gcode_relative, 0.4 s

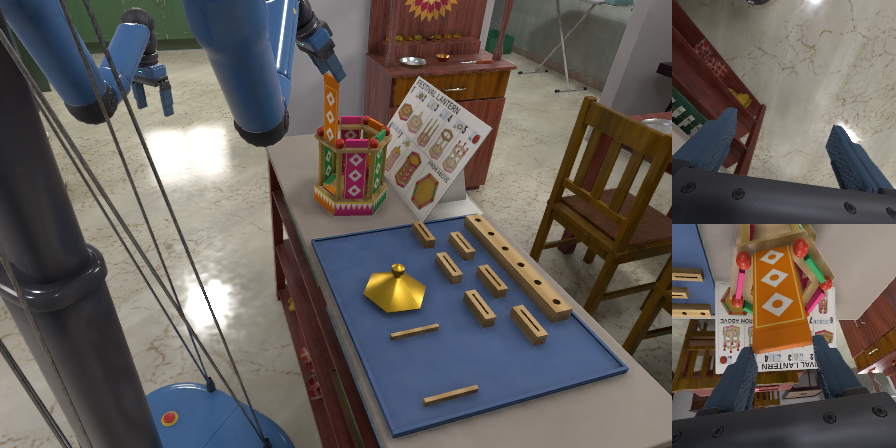R 620 -78 1192, 51 -26 -82, 46 89 0, 59. L 482 418 1041, 0 0 -100, 0 100 0, 94. Base. Camera -376 -631 1535, 72 38 -57, 49 -87 3

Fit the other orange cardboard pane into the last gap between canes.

T1 G91 G1 X0.0 Y0.1 Z-71.4 A0.0 B0.0 C0.0 S54.1
